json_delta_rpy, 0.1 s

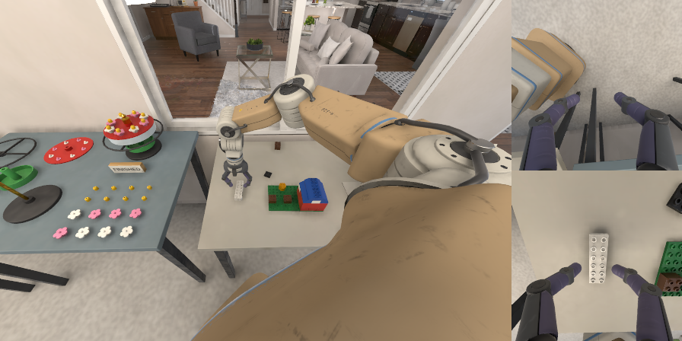R 458 -293 53, 0 0 -100, -71 -70 0, 45, tips 0 -31 146, 0 30 147. L 277 342 133, 0 0 -100, 73 68 0, 51, tips 0 34 146, 0 -33 146. Base. Head -42 48. Camera 81 -52 637, 49 -45 -75, -67 -74 0

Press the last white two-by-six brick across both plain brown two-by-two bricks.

{"right": {"position": {"x": -0.1, "y": 0.0, "z": -8.5}}}
